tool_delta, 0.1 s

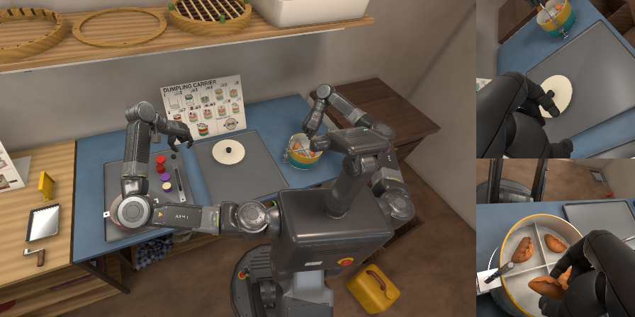R 412 853 847, 5 99 11, -47 12 -88, 13, tips 15 26 124, 15 64 125, 6 44 71, -10 41 62, -21 40 57. L -181 714 617, 0 100 0, -90 0 -43, 18, tips 15 -23 124, 15 -70 125, 6 -44 74, -10 -40 66, -22 -40 59. Base. Camera 985, 4 78 63, 100 -5 0

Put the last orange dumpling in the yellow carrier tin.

R499501504500500500487t500503500i501497499m500500500r500500500l500500500 L500500500500500500499t500501501i500500500m500501499r500500500l500500499 B500500500
